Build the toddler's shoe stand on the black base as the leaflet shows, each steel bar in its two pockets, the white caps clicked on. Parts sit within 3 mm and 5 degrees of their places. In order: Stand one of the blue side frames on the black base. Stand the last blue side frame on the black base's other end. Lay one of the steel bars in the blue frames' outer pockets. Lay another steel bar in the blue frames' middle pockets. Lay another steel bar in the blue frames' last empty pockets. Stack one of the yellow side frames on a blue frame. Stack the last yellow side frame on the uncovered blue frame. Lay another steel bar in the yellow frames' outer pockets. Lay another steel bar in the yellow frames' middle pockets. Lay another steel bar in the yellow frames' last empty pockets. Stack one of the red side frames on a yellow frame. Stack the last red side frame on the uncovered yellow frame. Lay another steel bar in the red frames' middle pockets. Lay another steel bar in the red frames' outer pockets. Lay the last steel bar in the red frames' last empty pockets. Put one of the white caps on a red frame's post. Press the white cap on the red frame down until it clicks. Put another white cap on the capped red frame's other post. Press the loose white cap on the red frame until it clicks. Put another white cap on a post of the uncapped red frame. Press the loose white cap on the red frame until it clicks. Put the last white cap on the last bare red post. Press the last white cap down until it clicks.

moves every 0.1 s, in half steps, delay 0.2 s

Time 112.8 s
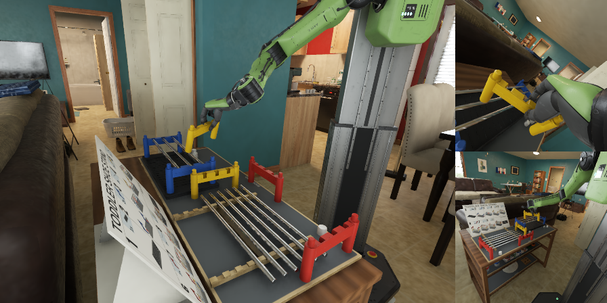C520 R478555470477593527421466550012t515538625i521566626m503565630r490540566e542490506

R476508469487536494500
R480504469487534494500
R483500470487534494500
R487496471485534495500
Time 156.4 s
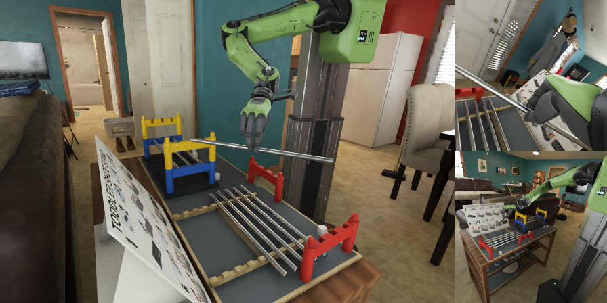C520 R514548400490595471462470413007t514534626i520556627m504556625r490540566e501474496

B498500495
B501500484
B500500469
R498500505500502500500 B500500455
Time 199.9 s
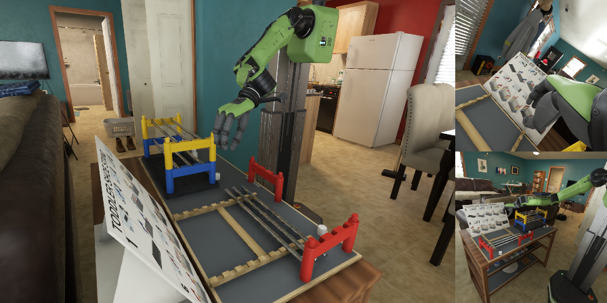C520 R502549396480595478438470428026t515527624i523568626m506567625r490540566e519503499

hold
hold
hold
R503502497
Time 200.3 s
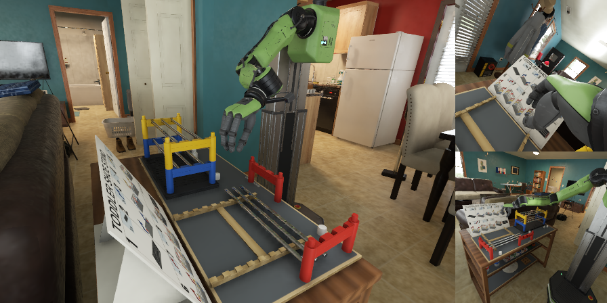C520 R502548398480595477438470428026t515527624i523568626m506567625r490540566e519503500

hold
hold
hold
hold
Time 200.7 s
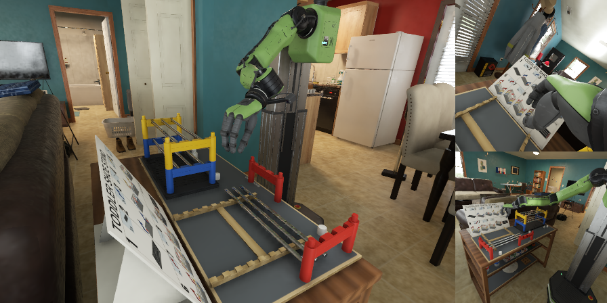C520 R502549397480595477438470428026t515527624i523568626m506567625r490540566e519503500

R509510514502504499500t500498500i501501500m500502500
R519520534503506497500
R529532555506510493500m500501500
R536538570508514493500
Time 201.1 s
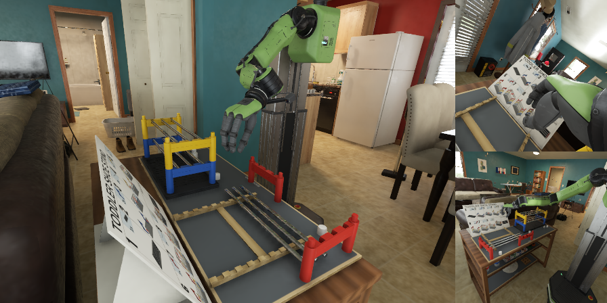C520 R503549397480595478437470428026t515526624i523568626m506568625r490540566e518503500

R543544580510516492500
R546546585509518490500
R547548587509518490500
R546546590509518490500
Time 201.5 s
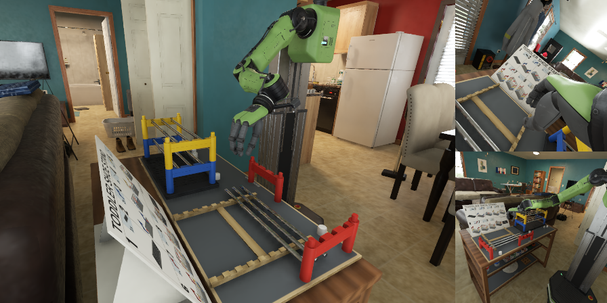C520 R510556411483597484430477433029t515525624i524569626m506569625r490540566e516507508

R546546590511516490500
R547546591511516490500
R547544591509518490500
R544540590508518488500
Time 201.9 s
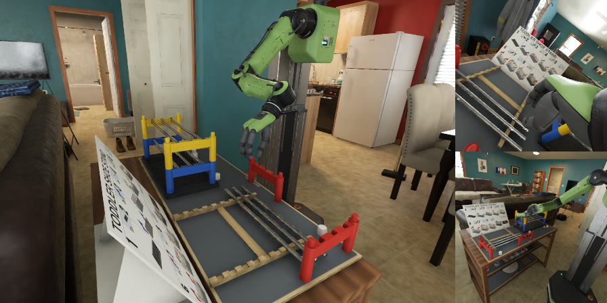C520 R519566429488599491421486441029t515525624i524569626m506569625r490540566e515512517

R535542570509514490500
R524544547507508491500
R512540521506504493500
R505530507502502495500
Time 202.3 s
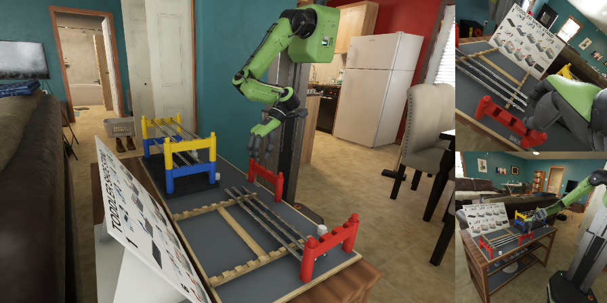C520 R528574447495600498414495450029t515525624i524569626m506569625r490540566e516517526

R502516499
hold
hold
hold
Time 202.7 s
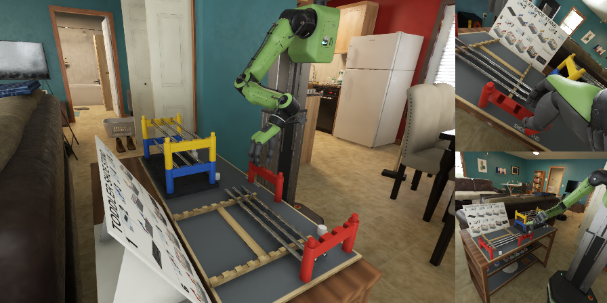C520 R530580450499600500412499452029t515525624i524569626m506569625r490540566e519519528

R499512498499498498500
R497524497
R497530497501500497500
R499526498501500497500
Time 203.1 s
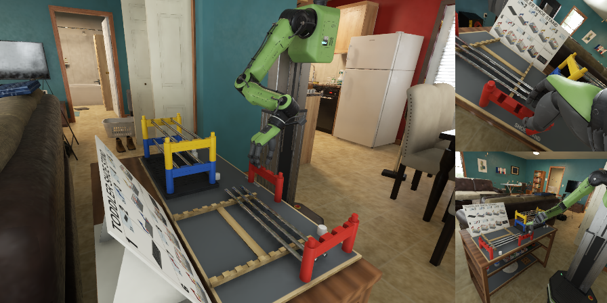C520 R529583450500600500413500451029t515525624i524569626m506569625r490540566e519519528

R500520500501500497500
R500514500
R500508500
R502506499
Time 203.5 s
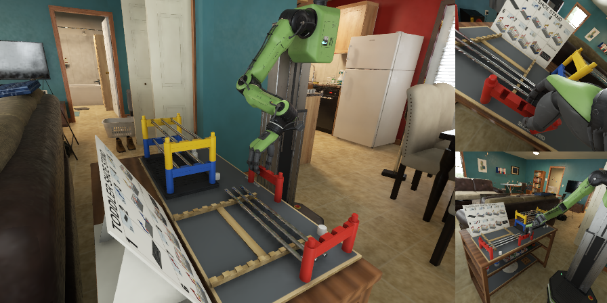C520 R529587450502600501413502451029t515525624i524569626m506569625r490540566e521520528

R502502499500500500500
hold
hold
Rt502514500i498494500m497493501
Rt502516499i498491499
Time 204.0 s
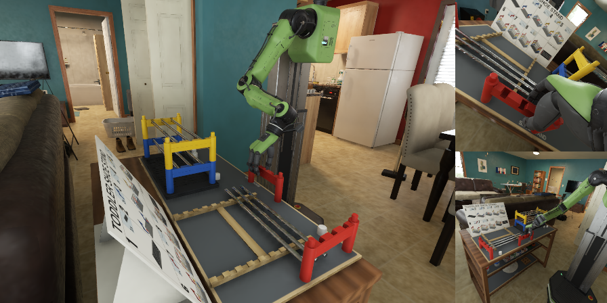C520 R529588450502600502413503451029t515525624i524569626m506569625r490540566e521521528

Rt502517498i498491499m498493501
Rt502517496i498490497m500493500
Rt502522494i498488497m500493501
Rt502525491m501493500
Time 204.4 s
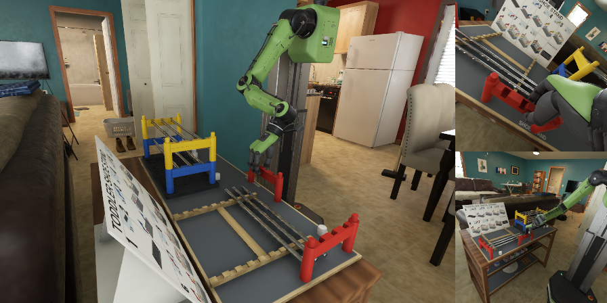C520 R529588449502600502413503451014t516535625i522564626m503564627r490540566e521521528

Rt502525491m501491499
Rt501526490m501490497
Rt501526490
hold
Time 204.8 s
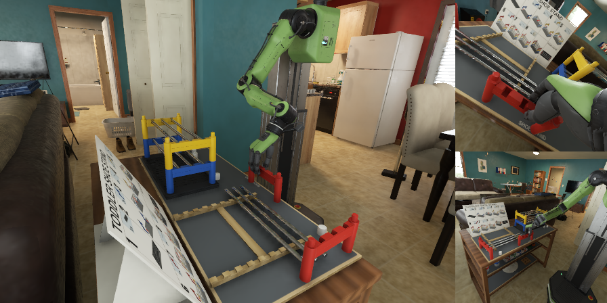C520 R529588449502600501413503451012t516537625i521565627m504565630r490540566e521521528

hold
R501488502
R503472503499500503500
R504462500497500503500
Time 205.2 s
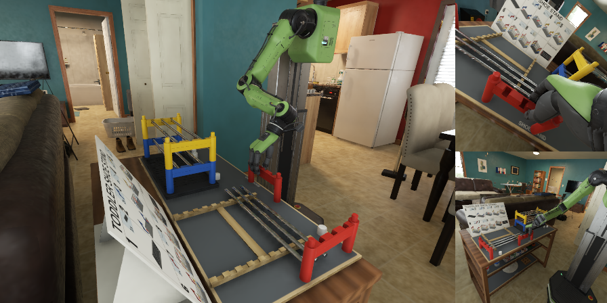C520 R529587449502600501413503451012t515538625i521565627m503565630r490540566e521521528

R504464500497500503500
R503478501499500503500
hold
hold
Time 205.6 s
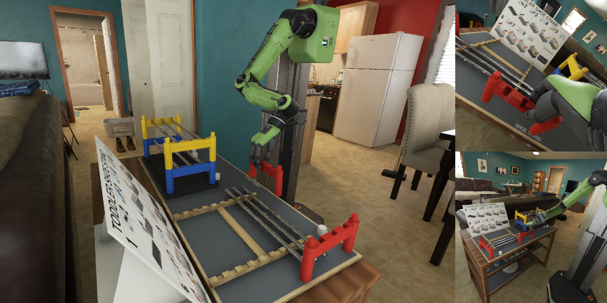C520 R530581450500600500413499451012t515538625i521566627m503565630r490540566e519519528

hold
R501496502
R501490502e500492500
R500488500e502488499
R500492500
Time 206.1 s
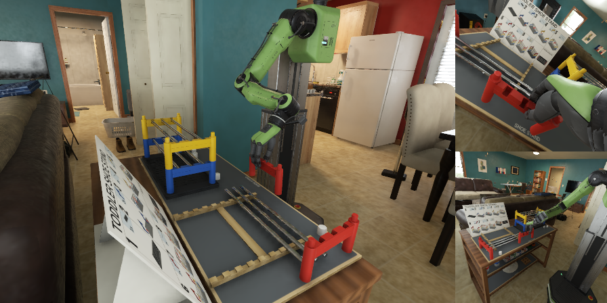C520 R530580450499600500413499451012t515538625i521566627m503565630r490540566e518518528

hold
hold
R502498499
hold
R499498498
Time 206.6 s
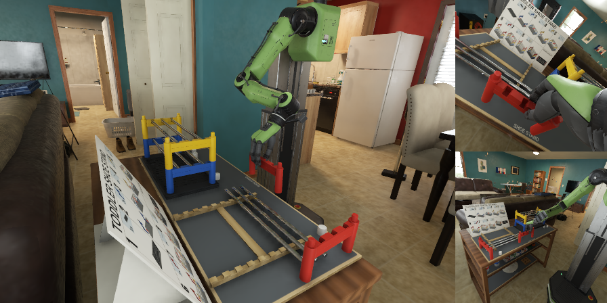C520 R530579450499600500413499451012t515538625i521566627m503565630r490540566e519517528

R489498493499494503500
R478496487495488504500
R466494476491480505500
R456494467490474508500
R447494462491468510500
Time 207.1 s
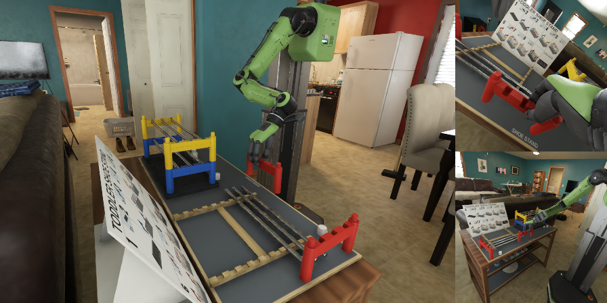C520 R526578447497600497417496444012t515538625i521566627m503565630r490540566e515515528

R444492459488464509500
R440488460488464509500
R437484462489464510500
R434478465489464510500
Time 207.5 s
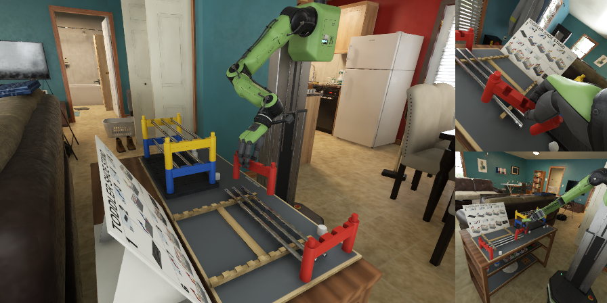C520 R514577439492599488433486427012t515538625i521566627m503565630r490540566e507507527

R434470465491464510500
R437468468493464509500
R439468467495462508500
R438470470496462506500
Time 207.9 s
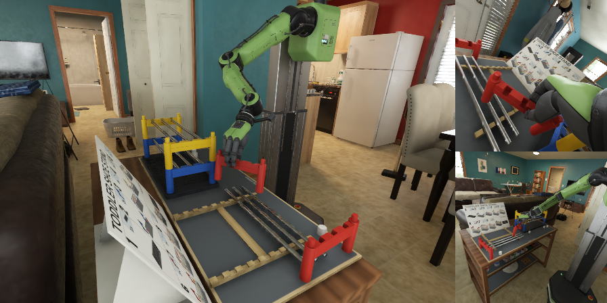C520 R501572431489597480455477414012t515538625i521566627m503565630r490540566e498495525

R436472470495462504500
R436476477497464503500
R436476483495464504500
R434474490494466502500
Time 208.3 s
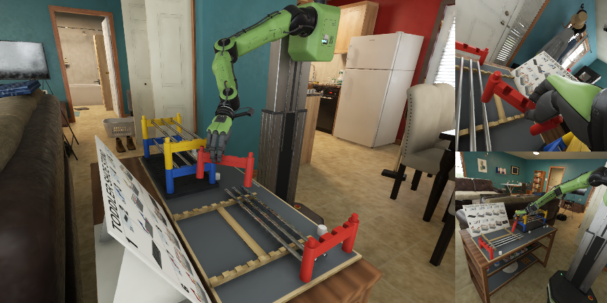C520 R488567426492596474480473406012t515538625i521566627m503565630r490540566e494484521

R435466496494466502500
R437452504495464504500
R443438508498464505500
R455426510505464507500
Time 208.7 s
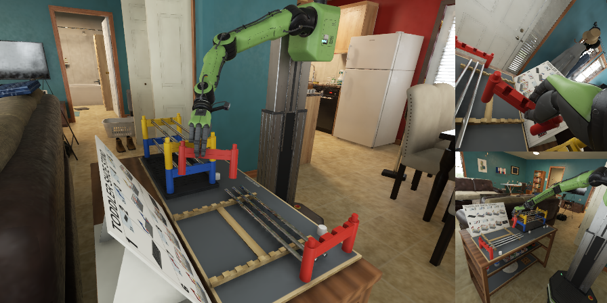C520 R474560425496595470505470405012t515538625i521566627m503565630r490540566e493479518

R466420513511464507500
R473422519517464505500
R476426526520466501500
R477430536523468500500
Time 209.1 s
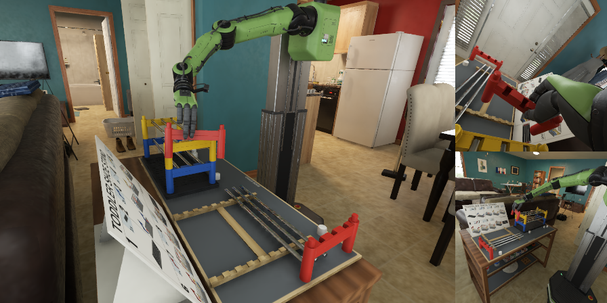C520 R466544428500597475530477408012t515538625i521566627m503565630r490540566e491467513

R480432544523470500500
R484452544522476501500
R491476540516482503500
R499502526
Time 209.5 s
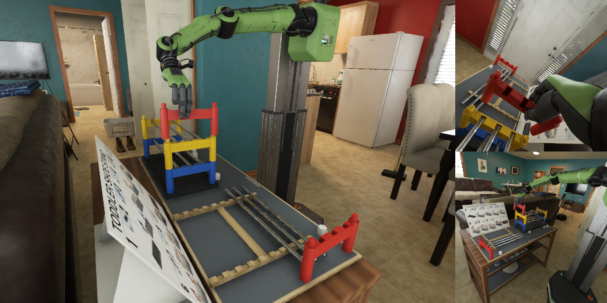C520 R462532436503600491549491413012t515538625i521566627m503565630r490540566e493459507

R502514510501496504500
R503514503
hold
hold
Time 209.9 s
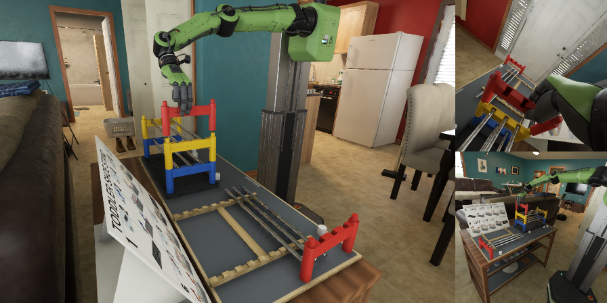C520 R462533439501600494553494416012t515538625i521566627m503565630r490540566e493459507

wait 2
R501500502501502497500
R501502502501504497500
R501502502
hold
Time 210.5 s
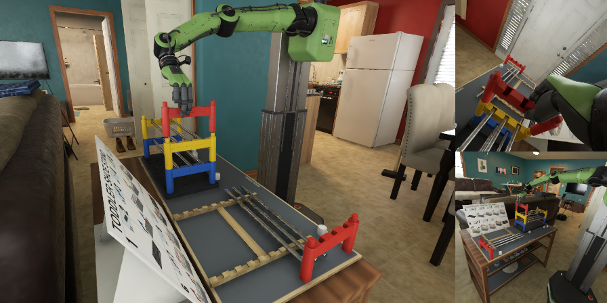C520 R462533440502600495552494415012t515538625i521566627m503565630r490540566e492459508

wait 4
R503500501
R503502501
R500504500
R500506500
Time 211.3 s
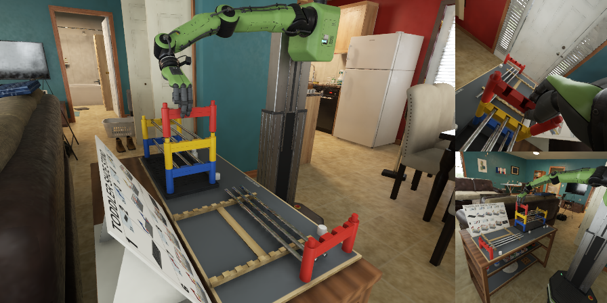C520 R462534440502600495552494415012t515538625i521566627m503565630r490540566e492459508

R500506500
R502506499e500508500
R501508502e500512500
R500508500e500512500
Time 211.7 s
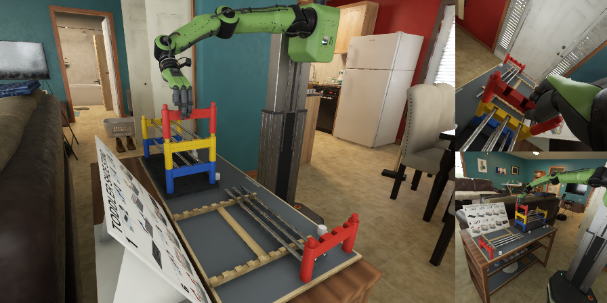C520 R462535440502600495552494415012t515538625i521566627m503565630r490540566e492461508

R500508500e500510500
R500508500e500510500
R501508502e500510500
R503506501e500508500
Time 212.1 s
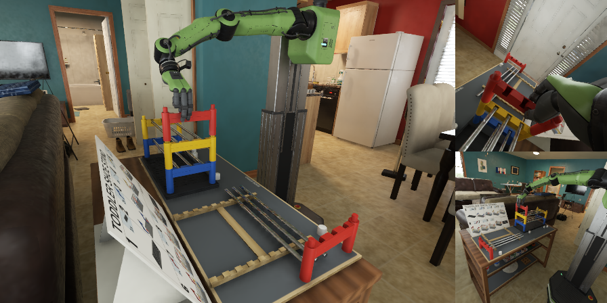C520 R462538440502600495552494415012t515538625i521566627m503565630r490540566e492463508

R503506501e500508500
R500504500e500506500
R500504500
hold
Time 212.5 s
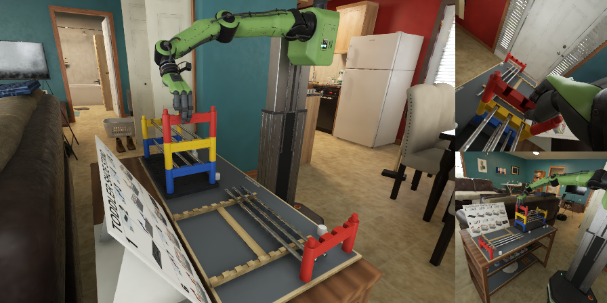C520 R462539440502600495552494415012t515538625i521566627m503565630r490540566e492464508

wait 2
Rt499504498i500493498m500494498
Rt500499500i500499500m500499500
Rt500499500i500502500m500502500
Rt500499500i499504500m500504500
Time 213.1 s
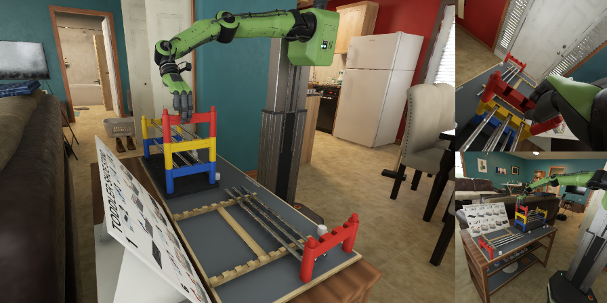C520 R462539440502600494552494415012t515538625i521566627m503565630r490540566e492465508

Rt500498500i499504500m499504500
Rt500491499i500506499m500505498
Rt500486499i502509499m502507497
Rt500489499i502505499m503504496
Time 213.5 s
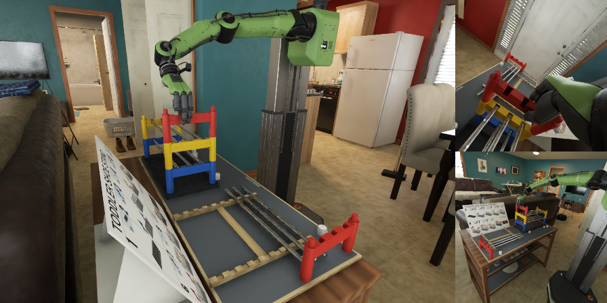C520 R462539440502600495552494415020t515534625i520570627m503569630r490540566e492465508

Ri502499499m502501497
Ri501496500m501498499
hold
Ri501498500m501499500
